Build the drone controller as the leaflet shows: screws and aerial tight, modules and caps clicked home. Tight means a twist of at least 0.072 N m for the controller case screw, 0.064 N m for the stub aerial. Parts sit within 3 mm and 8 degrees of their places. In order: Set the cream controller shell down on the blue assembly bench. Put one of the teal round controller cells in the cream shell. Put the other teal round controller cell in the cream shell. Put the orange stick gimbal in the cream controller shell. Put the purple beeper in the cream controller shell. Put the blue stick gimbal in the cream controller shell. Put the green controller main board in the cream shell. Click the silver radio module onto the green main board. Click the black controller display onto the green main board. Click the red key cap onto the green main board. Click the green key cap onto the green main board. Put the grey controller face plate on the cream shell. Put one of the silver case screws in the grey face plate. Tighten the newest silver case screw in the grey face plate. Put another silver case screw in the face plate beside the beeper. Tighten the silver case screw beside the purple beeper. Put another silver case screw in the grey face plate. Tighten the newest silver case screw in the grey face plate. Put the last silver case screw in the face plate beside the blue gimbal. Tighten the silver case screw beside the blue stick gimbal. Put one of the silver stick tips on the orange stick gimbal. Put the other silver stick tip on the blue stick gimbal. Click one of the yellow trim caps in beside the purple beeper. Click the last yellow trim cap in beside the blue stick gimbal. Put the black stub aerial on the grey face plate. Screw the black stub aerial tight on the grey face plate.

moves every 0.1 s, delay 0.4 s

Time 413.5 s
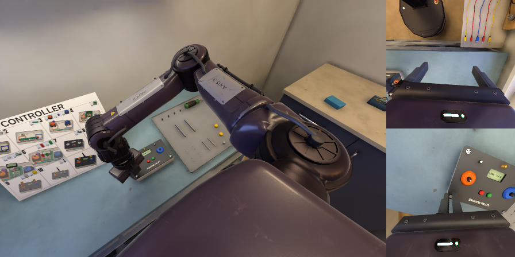C551 R439653308500600500560500580008e498553341 L398607231500600500415500447110e394525158 E454552

R501500499500557500500e498499499
R501500499500557500500e498500499
R501500499500558500500e498498499
R501500499500558500500e500500500
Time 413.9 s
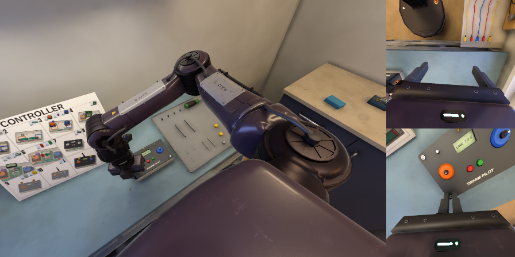C551 R439653308500600500600500504008e499557341 L398607230500600500415500447110e394526158 E454552

R501500499500557500500e498501499
R501500500500558500500e498501499
R501500500500558500500e498500499
R501500500500558500500e500500500
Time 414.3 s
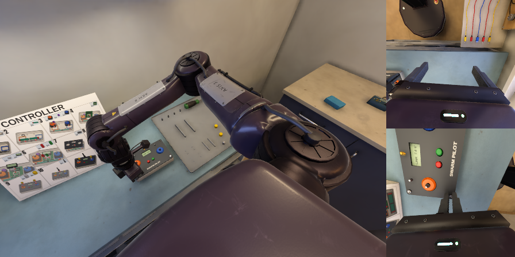C551 R439653308500600500566500425008e499557341 L398608230500600500415500447110e394526158 E454552

R501500500500555501500
R501500500500535501500
R501500500500512500500
hold
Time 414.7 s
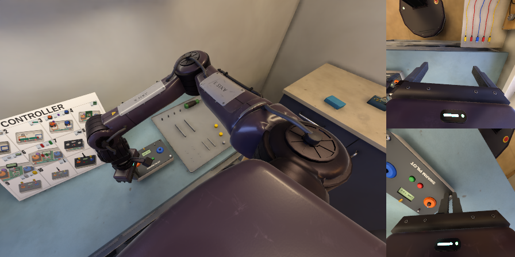C551 R439653308500600500484500401008e499557341 L398607231500600500415500447110e394526158 E454552

hold
hold
hold
hold
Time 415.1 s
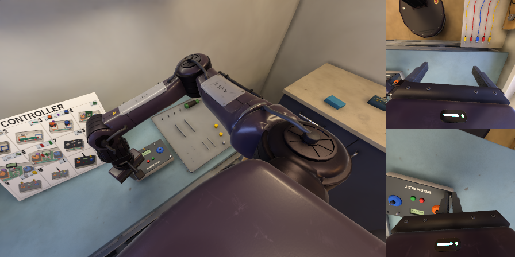C551 R439653308500600500445500417008e500559341 L398607231500600500415500447110e394525158 E454552

R501500500500500500510
R501500500500500500507
hold
hold
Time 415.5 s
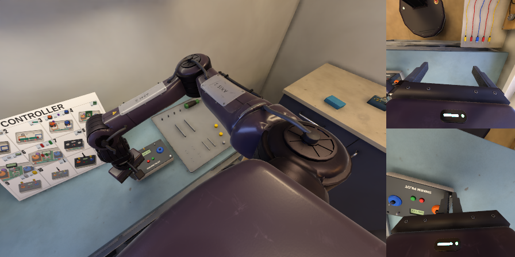C551 R439653308500600500445500417008e500559341 L398607231500600500415500447110e394525158 E454552

R501500500500496500500
R501499500500476500500
R501498500500454501500e496488499
R501498500500444501500
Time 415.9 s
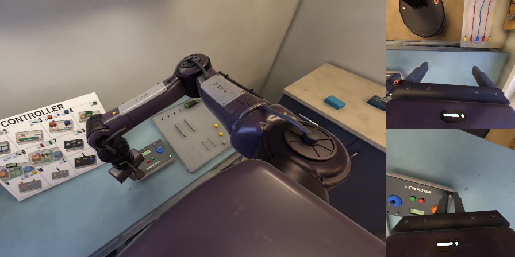C551 R439653308500600500445500417015e500559341 L398607231500600500415500447110e394525158 E454552

R502499500500442500500
R502500499500442500500e493485498
R501499499500442500500
R501498500500442500500
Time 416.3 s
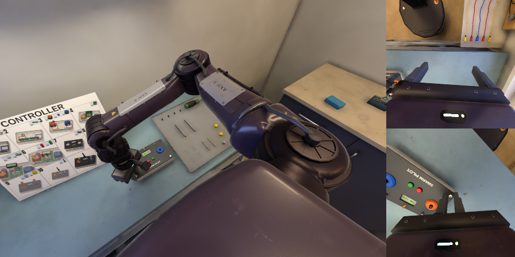C551 R439653308500600500489500401015e499556341 L398607230500600500415500447110e394526158 E454552

R501499500500443500500e494485496
R501499500500443500500
R501499500500442500500e491484493
R501499500500442500500
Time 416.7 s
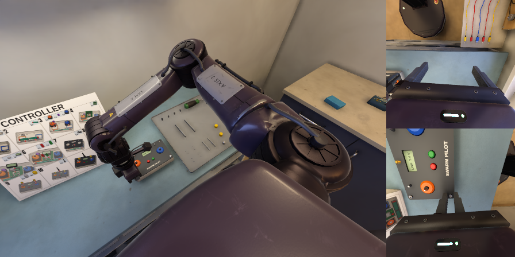C551 R439653308500600500571500429015e497550340 L398608230500600500415500447110e394526158 E454552

R502499500500443501500
R502500500500442501500e493485492
R501499500500442500500e494487493
R501499500500443500500e495495495
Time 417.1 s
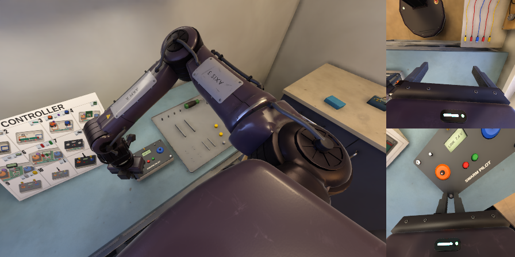C551 R439653308500600500599500511015e494543338 L398608231500600500415500447110e394526158 E454552

R501499500500443500500e499499499
R502500500500442500500e500500500
R502500500500442500500e499499499
R501500500500442500500e499502500
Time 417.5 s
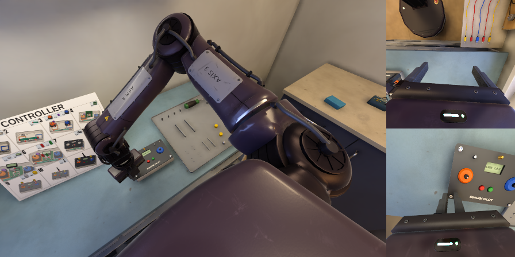C551 R439653308500600500555500584015e491536335 L398608231500600500415500447110e394526158 E454552

R501500500500443500500e500503501
R501500500500443500500e498501499
R502499500500442500500e500500500
R502499500500442500500e500500500
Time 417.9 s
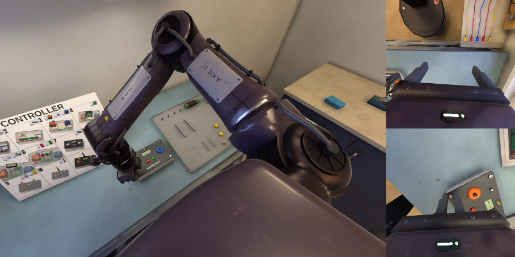C551 R439653308500600500469500595015e491535334 L398607231500600500415500447110e394525158 E454552

R501500500500446500485e498502499
R501500500500467500500
R501500500500489500500
hold
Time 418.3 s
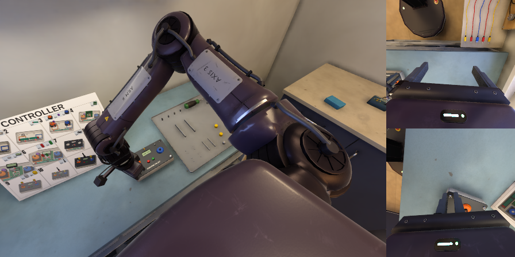C551 R439653308500600500407500536015e491536334 L398608231500600500415500447110e394525158 E454552

hold
R501499500
R501499500500504500500
R501499500500524500500
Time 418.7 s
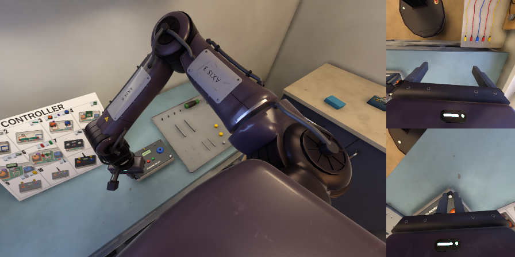C551 R439653308500600500400500496014e491536334 L398608231500600500415500447110e394526158 E454552

R501499500500546501500
R501499500500556501500
R501499500500558501500
R501499500500558500500
